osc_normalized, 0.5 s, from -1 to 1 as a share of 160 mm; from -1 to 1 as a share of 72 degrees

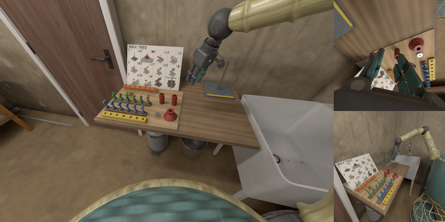R 644 -171 209, 25 18 -95, -56 83 0, 36. Base. Camera 133 -5 477, 72 -4 -69, -6 -100 0

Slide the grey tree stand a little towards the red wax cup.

[0.251, -0.685, 0.051, 0.030, -0.039, 0.093, 0.36, 0.000, 0.000, 0.000]
